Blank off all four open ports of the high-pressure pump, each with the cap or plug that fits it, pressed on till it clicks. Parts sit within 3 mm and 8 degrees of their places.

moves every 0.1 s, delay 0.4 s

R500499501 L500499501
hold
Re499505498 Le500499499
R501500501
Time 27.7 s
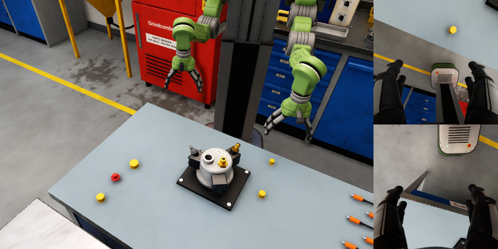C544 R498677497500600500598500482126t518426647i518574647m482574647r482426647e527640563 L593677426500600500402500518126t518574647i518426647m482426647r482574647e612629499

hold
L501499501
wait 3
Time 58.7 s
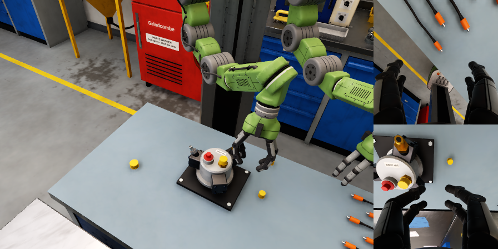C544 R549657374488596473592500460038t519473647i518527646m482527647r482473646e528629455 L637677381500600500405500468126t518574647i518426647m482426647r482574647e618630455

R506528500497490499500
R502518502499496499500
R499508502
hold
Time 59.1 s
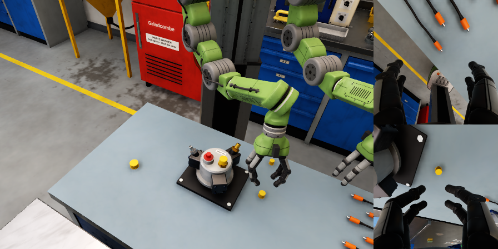C544 R560673370499595468600500498038t519473647i518527646m482527647r482473646e529636457 L637676381500600500405500468126t518574647i518426647m482426647r482574647e618630455

Re498490503
hold
hold
Re499491502
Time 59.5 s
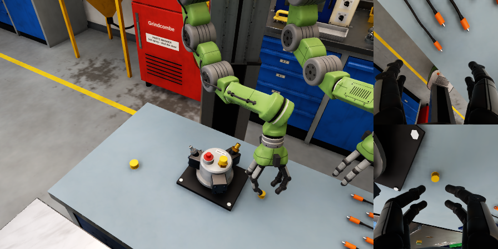C544 R562681370502594466600500507038t519473647i518527646m482527647r482473646e528639459 L637676381500600500405500468126t518574647i518426647m482426647r482574647e618630455

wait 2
R499507500
R499514499t500503500i500498500m500497500r500502500
R499519500t500505500i500496500m500495500r500504500
R499519500m500496500
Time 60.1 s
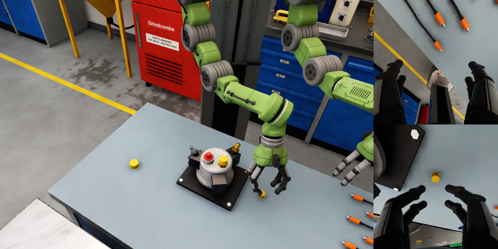C544 R562681370502594466600500507038t519473647i518527646m482527647r482473646e528639459 L637676381500600500405500468126t518574647i518426647m482426647r482574647e618630455

R499517501t500501500i500498500r500502500
R499512501t500505499i500493499m500492498r500507499
R499507501t500501500i500499500m500499500r500501500
R499503501t500505499i500494499m500494499r500506499
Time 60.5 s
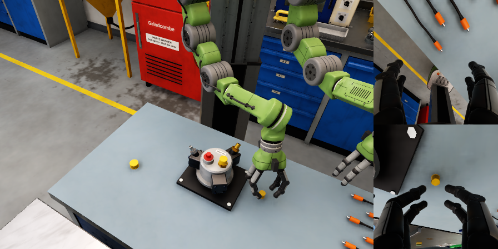C544 R562686369502594466600500507034t519475646i518525646m482525646r482474646e528640459 L637676381500600500405500468126t518574647i518426647m482426647r482574647e618630455

Rt500498501i500502501m500503501r500498501e499492501
Re500493500
hold
Rt500499500
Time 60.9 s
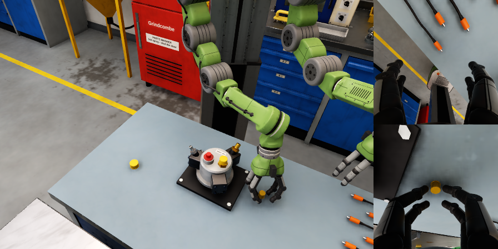C544 R562692369502594466600500507025t519479646i518520646m482519646r482479646e528641460 L637677381500600500405500468126t518574647i518426647m482426647r482574647e618630455

hold
hold
Rt500503500i500497500m500497500r500503500
Rt500505500i500495500m500495500r500505500
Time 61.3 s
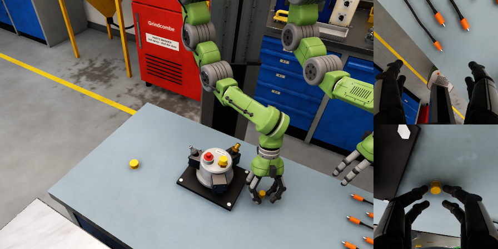C544 R562692369502594466600500507027t519478647i518522646m482521646r482478647e527640460 L637676381500600500405500468126t518574647i518426647m482426647r482574647e618629455

Rt500505500r500505500
Rt500505500i500495500m500495500r500505500
Rt500505500i500495500m500495500r500505500
Rt500504498i500494498m500495498r500505498
Rt500507497i500489496m500491496r500510496
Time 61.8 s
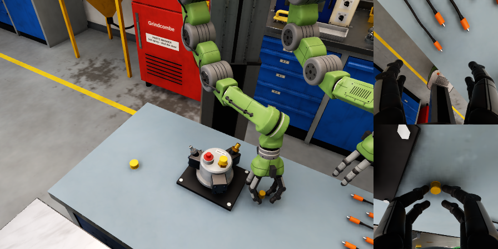C544 R562692369502594466600500507022t519481647i518519647m482519647r482481647e527640460 L637677381500600500405500468126t518574647i518426647m482426647r482574647e618630455

Rt500510495i500484493m500488494r500513494
Ri500486494m500490496r500510496
R499495501t500511496i500485494m500493498r500506498
R499488503499500500500
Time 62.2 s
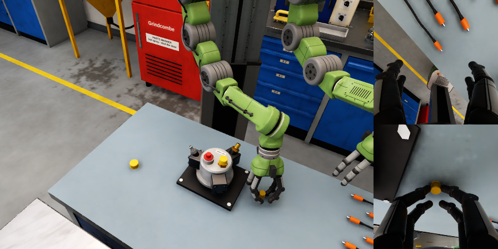C544 R562692369502594466600500507016t519484647i518517647m482513646r482486646e527640460 L637676381500600500405500468126t518574647i518426647m482426647r482574647e618630455

R497478507499500501500
R496470512498499503500r500505498
R495460520494498509500
R493455529490497515500
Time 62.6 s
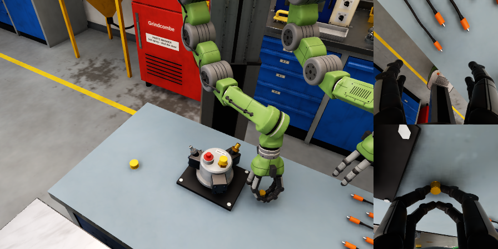C544 R562691369503594466600500507014t519485646i518516646m482506643r482494643e527640460 L637677381500600500405500468126t518574647i518426647m482426647r482574647e618630455

R491454537488497519500
R490457542488498521500
R488462545488498522500
R487468545488498521500
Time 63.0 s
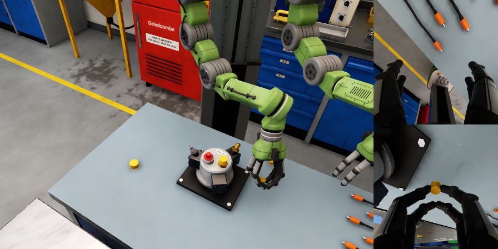C544 R561678375496592460599508509014t519485646i518516646m482506643r482493643e527640464 L637677381500600500405500468126t518574647i518426647m482426647r482574647e618629455

R487478541491499518500
R487486534494500513500
R489494523497500508500
R491500513
